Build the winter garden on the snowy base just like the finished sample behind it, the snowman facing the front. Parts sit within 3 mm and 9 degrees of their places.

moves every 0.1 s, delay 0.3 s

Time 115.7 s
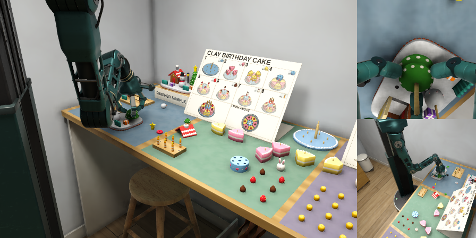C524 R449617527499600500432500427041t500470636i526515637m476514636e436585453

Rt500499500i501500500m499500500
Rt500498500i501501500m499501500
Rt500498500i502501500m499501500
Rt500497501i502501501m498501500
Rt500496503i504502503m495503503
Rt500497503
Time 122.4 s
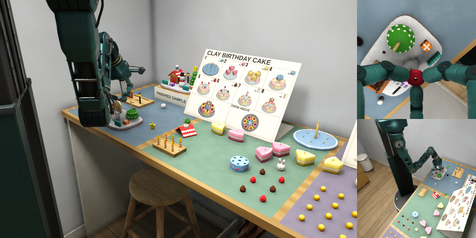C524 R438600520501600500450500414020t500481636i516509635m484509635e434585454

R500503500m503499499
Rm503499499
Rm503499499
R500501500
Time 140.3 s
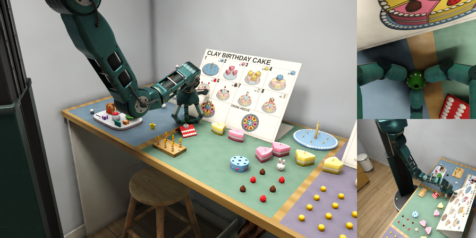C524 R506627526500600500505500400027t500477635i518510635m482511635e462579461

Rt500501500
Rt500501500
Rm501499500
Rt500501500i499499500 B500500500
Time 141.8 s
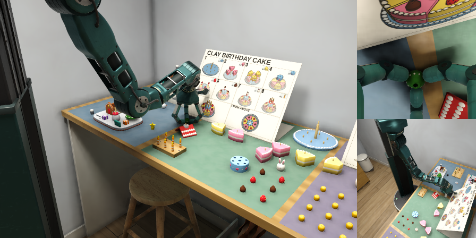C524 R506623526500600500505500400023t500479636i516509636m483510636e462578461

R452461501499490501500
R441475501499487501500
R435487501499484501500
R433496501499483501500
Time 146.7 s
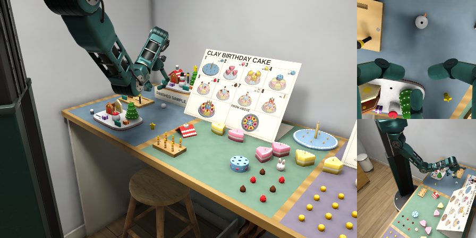C524 R471600555500600499551499414035t500474636i522513636m477513636e456568484

R502518503
R499510500
R499504500
R500501500
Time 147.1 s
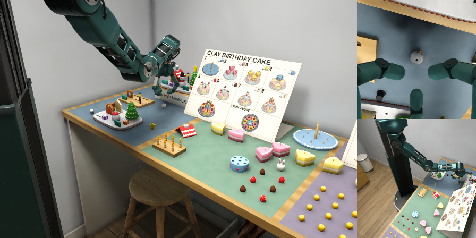C524 R479610565499600499552499414035t500474636i522513636m477513636e462560491

hold
R500498500
R500486497
R501473492
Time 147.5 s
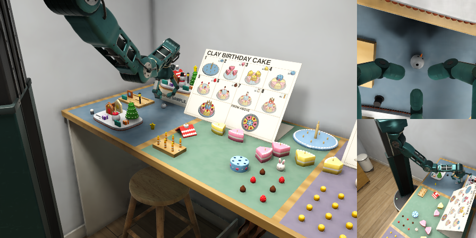C524 R479612565500600500552500414035t500474636i522513636m477513636e461561490

R503463477500502500500
R505460460499504500500
R508467445499506500500
R509478436499508500500
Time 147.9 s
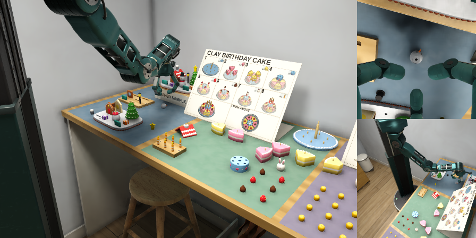C524 R479607564500600500552500414035t500474636i522513636m477513636e461561490

R510488432500510501500
R511493431501512501500
R513496431503514500500
R516497432503517499500
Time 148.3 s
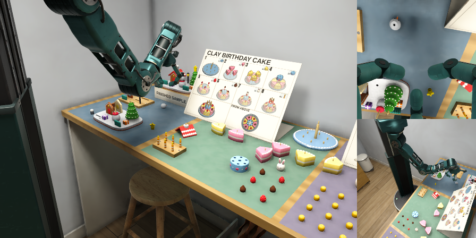C524 R483592539500600501543501410035t500474636i522513636m477513636e461573473

R524498437502519500500
R534499443500520500500
R542501446499522500500
R545501447499523500500
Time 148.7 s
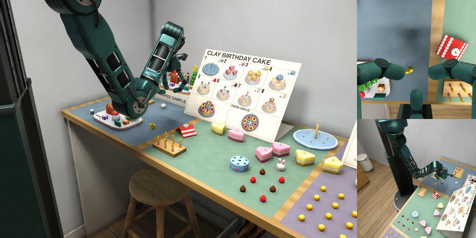C524 R488590513502600506525506403035t500474636i522513636m477513636e459580459

R543501444499523500500
R539500441499523500500
R534500438499523500500
R529501436499523500500
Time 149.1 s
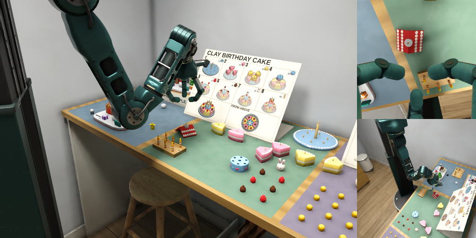C524 R505590490503600507494507400035t500474636i522513636m477513636e462582448

R523501434499523500500
R517501432499523500500
R511500431498523499500
R506500430498523499500
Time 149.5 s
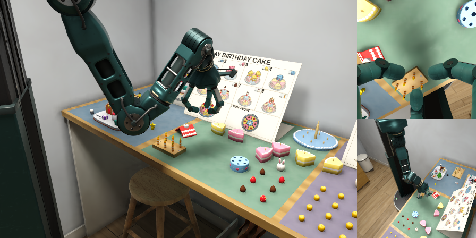C524 R519590464505600506461507408035t500474636i522513636m477513636e465582438

R500500430499522500500
R494501430499523500500
R488501430499523500500
R482501432499523500500
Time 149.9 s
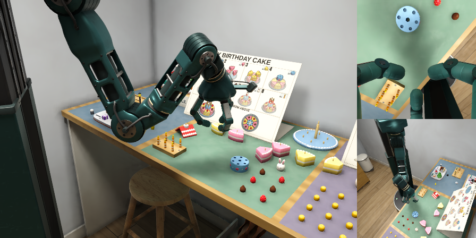C524 R525590435507600503433507426035t500474636i522513636m477513636e465582428

R476500434499523501500
R472500435499523501500
R475501436499522501500
R480501435499520501500
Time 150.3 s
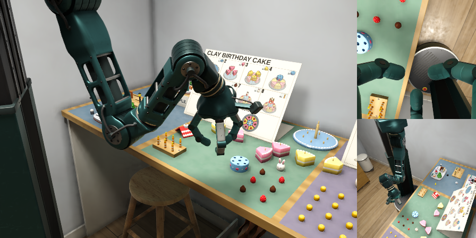C524 R520590405507600501412507452035t500474636i522513636m477513636e461582419

R489502432500516503500
R496504431501513505500
R500503438501510505500
R502502448500508503500
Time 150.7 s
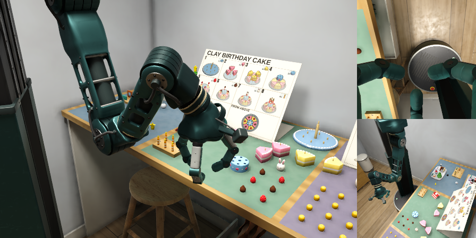C524 R510590378506600499402506482035t500474636i522513636m477513636e458581410

R503500462499506501500
R502500475499504500500
R502500488
R501500496
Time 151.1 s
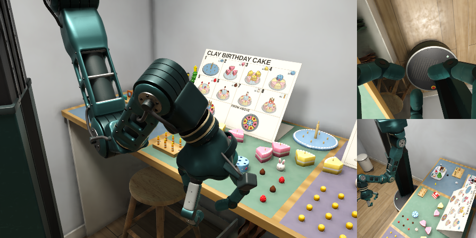C524 R509591350500600501400500499035t500474636i522513636m477513636e462572393

R500500499499500500500
hold
B499500501
B494500508
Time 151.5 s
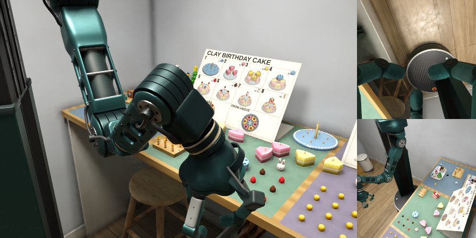C524 R509591345500600501400500501035t500474636i522513636m477513636e463571391

B484500520
R499499501 B473499535
B463498548
R498499500 B454498558
